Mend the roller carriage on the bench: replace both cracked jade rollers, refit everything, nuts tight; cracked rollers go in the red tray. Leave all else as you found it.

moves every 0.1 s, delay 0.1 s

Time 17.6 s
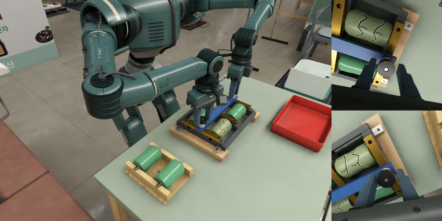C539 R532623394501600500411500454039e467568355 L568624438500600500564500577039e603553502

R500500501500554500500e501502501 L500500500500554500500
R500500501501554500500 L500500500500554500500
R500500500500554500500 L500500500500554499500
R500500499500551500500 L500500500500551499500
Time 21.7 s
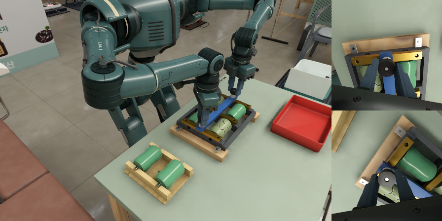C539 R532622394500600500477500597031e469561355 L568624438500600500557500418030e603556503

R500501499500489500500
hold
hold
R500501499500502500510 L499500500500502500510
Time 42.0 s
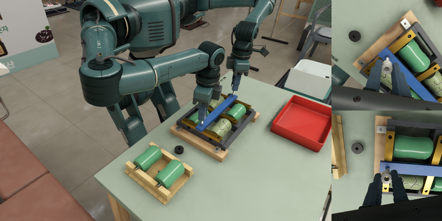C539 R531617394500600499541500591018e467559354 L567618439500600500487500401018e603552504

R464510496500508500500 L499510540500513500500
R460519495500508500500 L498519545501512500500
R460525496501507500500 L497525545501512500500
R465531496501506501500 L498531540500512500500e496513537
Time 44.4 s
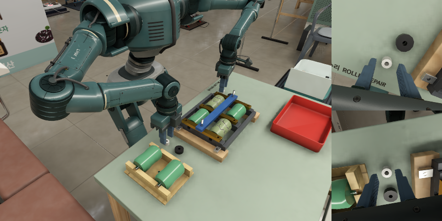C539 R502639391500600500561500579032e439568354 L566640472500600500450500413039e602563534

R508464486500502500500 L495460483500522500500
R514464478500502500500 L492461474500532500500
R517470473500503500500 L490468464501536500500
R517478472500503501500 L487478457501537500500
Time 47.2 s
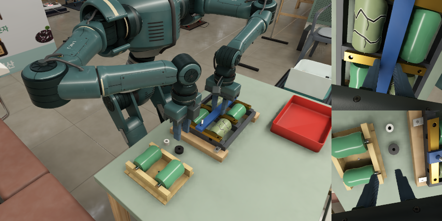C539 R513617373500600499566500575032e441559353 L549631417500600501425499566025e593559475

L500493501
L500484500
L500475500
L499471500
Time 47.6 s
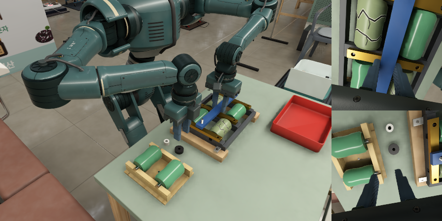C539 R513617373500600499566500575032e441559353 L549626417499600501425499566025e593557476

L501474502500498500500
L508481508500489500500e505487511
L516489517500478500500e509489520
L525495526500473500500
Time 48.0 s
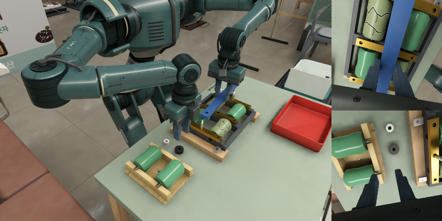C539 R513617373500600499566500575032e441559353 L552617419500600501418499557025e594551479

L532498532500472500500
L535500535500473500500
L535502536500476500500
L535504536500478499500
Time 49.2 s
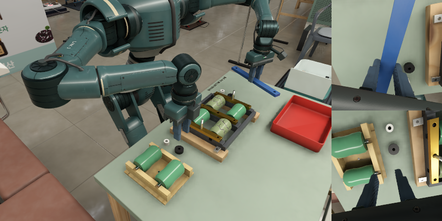C539 R513617373500600499566500575032e441559353 L596627464499600500412499452025e602555536

L524532524501475500500
L516533515500481499500e498506506
L508531508500489499500
L503521503
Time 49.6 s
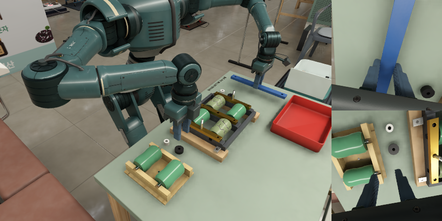C539 R513617373500600499566500575032e441559353 L605641473500600500432500427025e599559543

L501513501500499500500
L500506499
L500503499
hold
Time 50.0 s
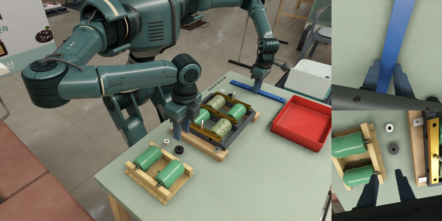C539 R513617373500600499566500575032e441559353 L606647473500600501434500425025e600561542

hold
R500499500 L500500500499500499512
hold
L500500500500500500500
R501499500
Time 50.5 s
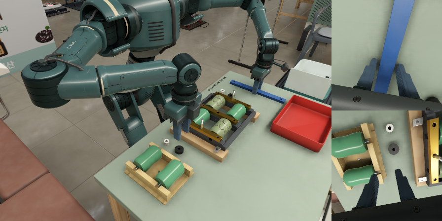C539 R513617373500600499566500575032e441559353 L606647473500600500434500425037e600561542

R504500504
R509500511 L500498500
R518499521e526497498 L500490500
R525497529e537496499 L499480499
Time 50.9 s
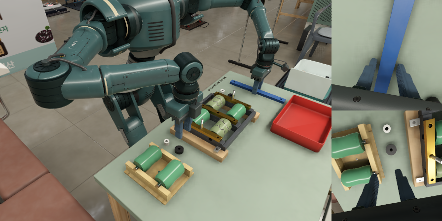C539 R515617375500600499566500575032e444559353 L606646473500600500434500425037e600561542

R529496534e543497501 L494472495
R529497534 L487468489
R523501527 L479468480
R516507519 L472471473
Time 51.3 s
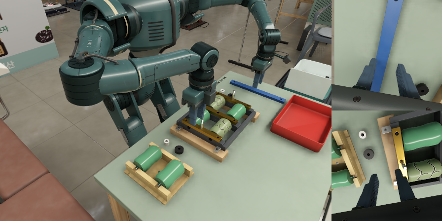C539 R527616389500600499566501575032e462558353 L603635471500600500434500425037e600558542

R508515510 L467476469
R502521503 L466480467
R500523500 L465483466e507490460
R500523499 L464485466e505489458
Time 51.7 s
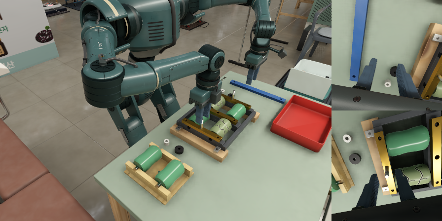C539 R532622394500600499566501575032e469561355 L589624458500600500434500425037e603554530

R500521500 L464488466e502492455
R500518500 L466491467e499493455
R500512500 L472496472e498497463
R500506500 L479502479
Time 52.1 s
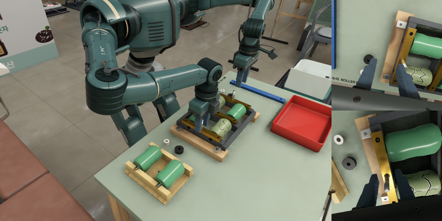C539 R532631394500600499566501575032e469566355 L573618443500600500434500425037e604550510

R500503500 L489512489
L497520497
L500523500
L500524501
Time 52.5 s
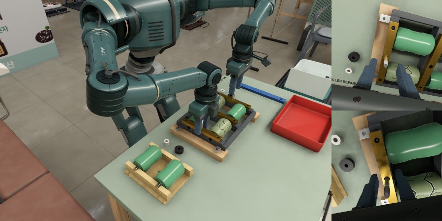C539 R532633394500600499566500575032e469567355 L568623437500600500434500425037e603553502

L500521500
L501518500
L501512500
L500507500
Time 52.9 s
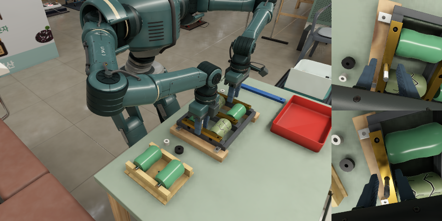C539 R532633394500600499566500575032e469567355 L568632437500600500434500425037e603558501

hold
L500501500
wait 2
R500500500500500500481 L500500500500500500475
hold
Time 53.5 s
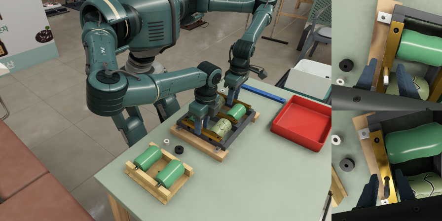C539 R532633394500600499566500575032e469567355 L568634437500600500434500425037e603559501

hold
hold
hold
hold
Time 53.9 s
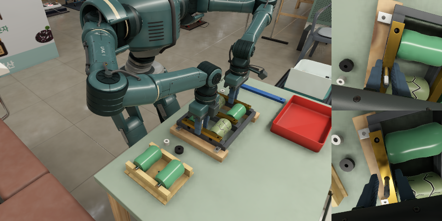C539 R532633394500600499566500575032e469567355 L568634437500600500434500425018e603559501

hold
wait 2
R500500500500500500495
R500496500 L500495500
R500488500 L500488500
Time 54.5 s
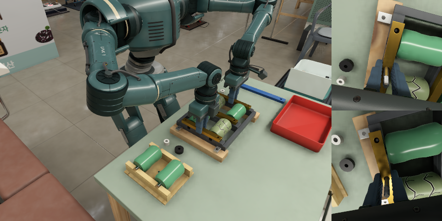C539 R532633394500600499566500575018e469567355 L568634437500600500434500425017e603559501

R500479500 L500479500
R500473500 L499473500
R500471500 L500472500e499483501
R500473500 L500473500
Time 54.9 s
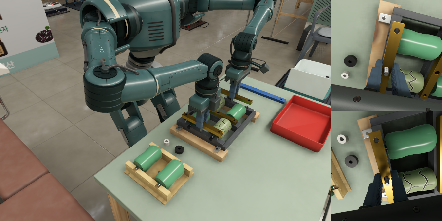C539 R532625394500600499566500575018e469563355 L568626437500600500434500425017e603555502

R500479494 L505478501
R501488485 L514487502
R502500473 L525498503
R503510463 L536509505
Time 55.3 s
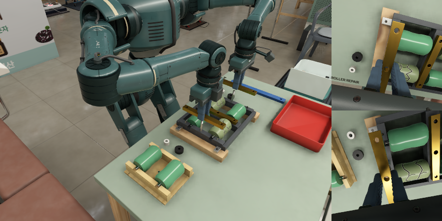C539 R532616391500600499566500575018e467559354 L571617438500600500434500425017e603550505

R502518459 L540519506
R502525459 L538525505
R502531464e491509499 L533532504
R501536470500500499500e495510500 L527537504
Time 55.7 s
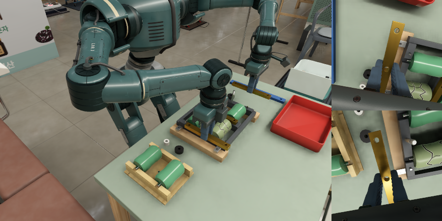C539 R532624374500600500566500575018e461562353 L587625440500600500434500425017e604555511

R501537479 L518537503
R501534488 L509534501
R501526496 L503526500
R500517499 L501516500
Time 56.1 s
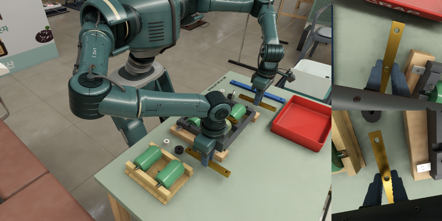C539 R533640364501600500566500575018e460568354 L595641441500600500434500425017e604562511

R500509500 L500508500
R499504501 L500504500e500498498
R500501501
hold
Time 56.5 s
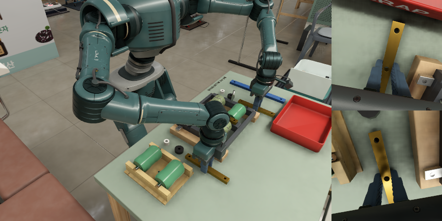C539 R533645363501600500566500575018e461570354 L596647441500600500434500425017e604564510

hold
R500501500500500500540 L500499500500500500514
R500500500500500500540
R500500500500500500540
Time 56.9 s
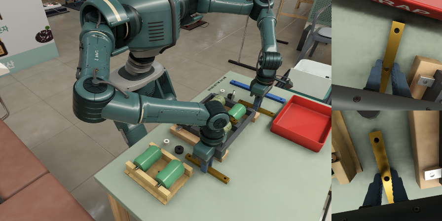C539 R533645363500600500566500575020e461570354 L596647441500600500434500425023e604564510

R500499500500500500535
hold
R500498500 L500498500
R500491500 L500490500
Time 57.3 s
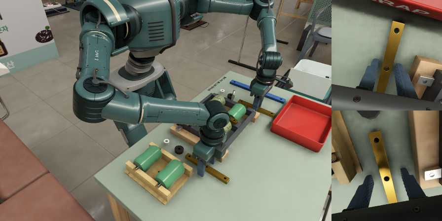C539 R533645363500600500566500575056e461570354 L596647441500600500434500425031e604564510

R500482500 L499480500
R499477500 L494471498
R499475499500503500500 L487467494
R496473498500514500500 L476468487
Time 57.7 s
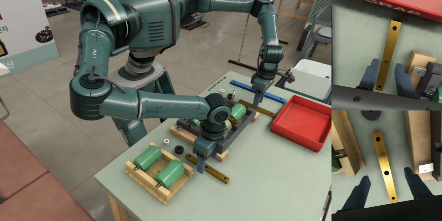C539 R533638363501600500566500575064e460567354 L595639440500600500434500425031e604560511

R490473496500527500500 L466473481
R482479493501537500500 L459480478
R476485491501543500500 L456487477
R470491489500545501500 L455492476e492493464
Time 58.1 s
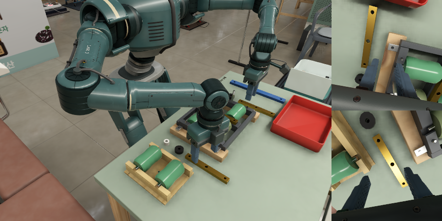C539 R528627362501600500589499546064e454563353 L581627433500600500434500425031e603556503

R466496488500545500500 L455496476
R465500487500545500500e464496503 L455500476
R467503488500545500500e468497505 L457503477
R473505490500539500500e473500505 L466507482
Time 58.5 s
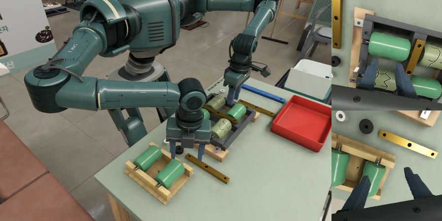C539 R514625357501600500598499478064e439562353 L561624423500600500434500425031e598554486

R479505493500532500500e481498504 L475511487
R487503495500520501500e487501503 L487516493
R493501497500509500500e493501502 L497519498500500500500
L501517500
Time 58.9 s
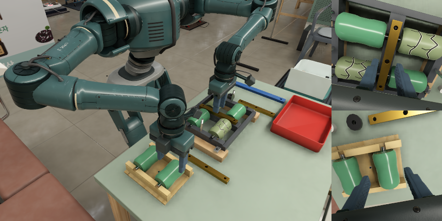C539 R504627353501600499576499436064e430562356 L549629417500600500434500425031e593557476

L501510500
R500500500 L500504500
hold
hold
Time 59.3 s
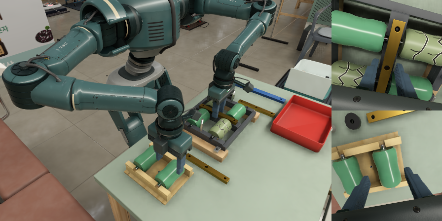C539 R503627353501600499575499434064e429562356 L549634417500600501434500425031e592560475

L500500500500500500481
hold
hold
hold
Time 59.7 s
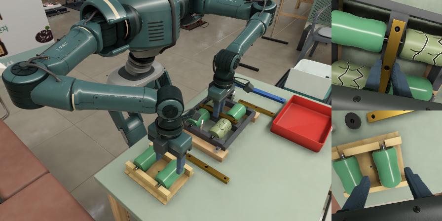C539 R503627353501600499575499434064e429562356 L549634417500600500434500425018e592560475

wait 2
L500499500
L500496500
L500489500
L500480500
L504474503
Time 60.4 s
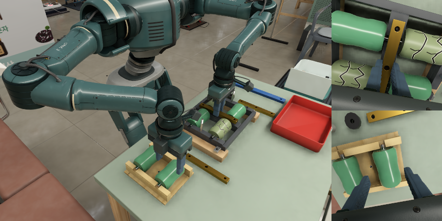C539 R503627353501600499575499434064e429562356 L549632417500600501434500425017e593559475

L512474508
L523478515
L534483522
L540487526
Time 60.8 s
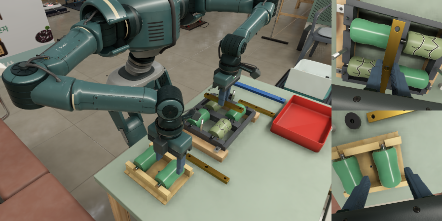C539 R503627353501600499575499434064e429562356 L555622420500600500434500425017e596553482

L543491527
L543495528
L543500528500500500500
L543504527
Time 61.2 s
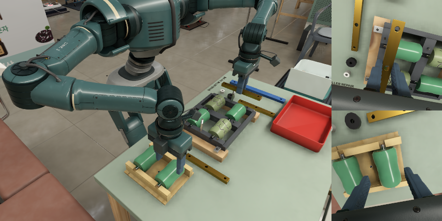C539 R503627353501600499575499434064e429562356 L574618432500600500434500425017e602552500

L542509527e503504537
L540515526e501505532
L538522525e500509528
L534529521e499511520
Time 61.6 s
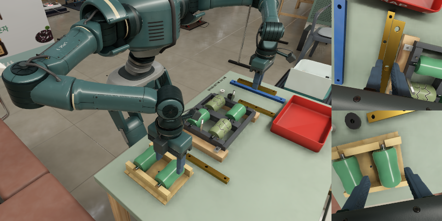C539 R503627353501600499575499434064e429562356 L592622444500600500434500425017e604554517

L527537517
L518539511
L510535506
L504526503
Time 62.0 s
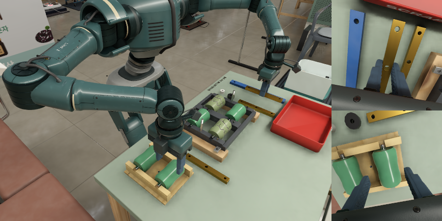C539 R503627353501600499575499434064e429562356 L605638451500600500434500425017e604560523

L501515501
L500508500
L500504499
hold
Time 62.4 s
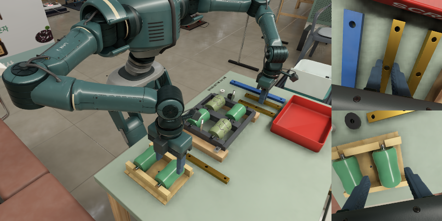C539 R503627353501600499575499434064e429562356 L606646452500600500434500425017e604564522

L499500500
hold
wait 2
L500500500500500500540
L500499500500500500540
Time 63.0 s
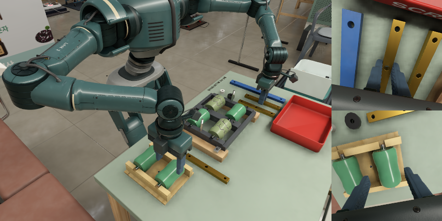C539 R503627353501600499575499434064e429562356 L606647452500600500434500425017e604564522

L500499500500500500540
L500499500500500500535
L500500500
L500499500
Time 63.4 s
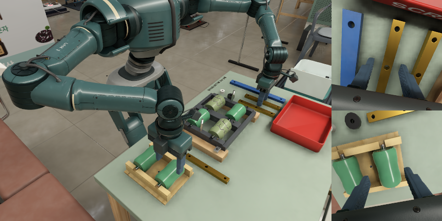C539 R503627353501600499575499434064e429562356 L606647452500600500434500425051e604564522

L500491500
L499481499500501500500
L494474495500508500500
L487470488500517500500
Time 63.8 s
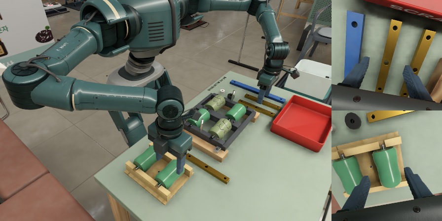C539 R503627353501600499575499434064e429562356 L605641451500600500432500426064e604562522

L477472478500525500500e502486482
L469477470500529500500e501487472
L465483466500528500500
L463488465500526500500
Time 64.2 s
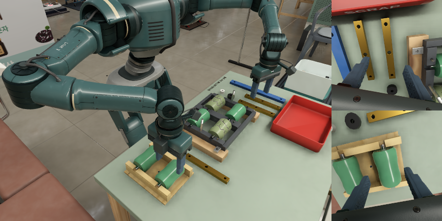C539 R503627353501600499575499434064e429562356 L594630441500600500409500457064e604557515

L462491465500524500500
L463493464500522500500
L463495464500522500500
L462497464500522500500
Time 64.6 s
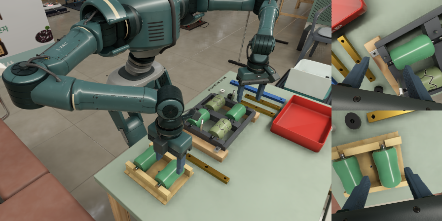C539 R503627353501600499575499434064e429562356 L577626425500600500400500493064e602556497

L462498464500523501500e483500456
L462500464500524501500e480500457
L463501464500527500500
L465503466499529500500
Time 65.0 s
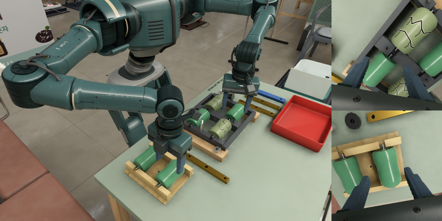C539 R503627353501600499575499434064e429561356 L560625409500600501405499530064e594556478

L471505472499528500500
L479508480499525500500
L489515489500515500500
L497521496500505500500
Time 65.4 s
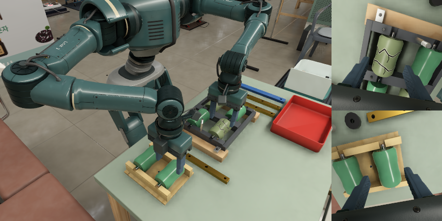C539 R503627353501600499575499434064e429561356 L548628399500600500424500565064e584558464

L500522500
L501520501
L500514500
L501508500
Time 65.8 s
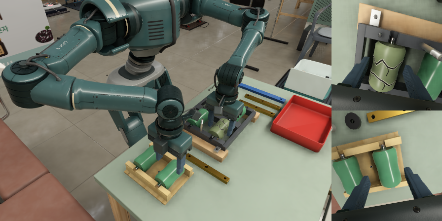C539 R503627353501600499575499434064e429561356 L548637398500600501425499566064e582563463

L501503500
hold
L500500500
hold
R500501500
R501505500
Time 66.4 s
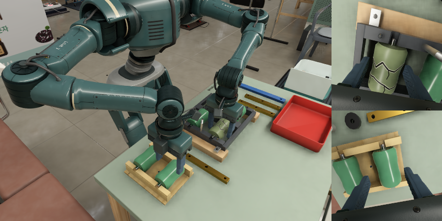C539 R503627353501600499575499434064e429561356 L548639398500600500425500566064e582565462

R501511500
R501517499
R501520499
R501520500
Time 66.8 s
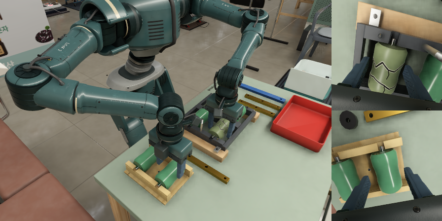C539 R504633353501600499575499434064e430562356 L548639398500600500425500566064e582565462

R501517500
R500511500
R500506500
hold
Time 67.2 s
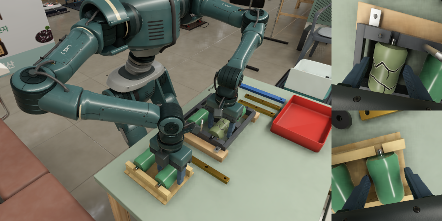C539 R504639353501600499575499434064e431565355 L548639398500600500425500566064e582565462

hold
R500500500
hold
R500500500501500500480 L500500500500500500480
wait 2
